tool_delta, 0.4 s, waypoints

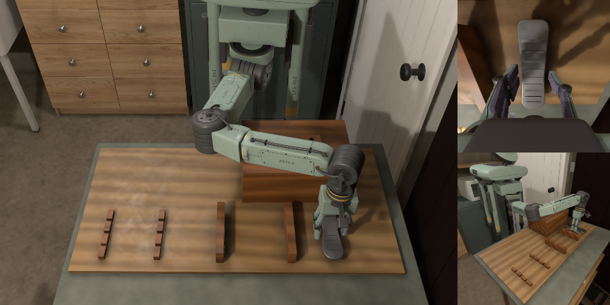R 254 1049 729, 0 100 0, 100 0 -2, 57. Base. Camera 1097, -1 72 69, 100 1 0

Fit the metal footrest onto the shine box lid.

R500500500500500499460
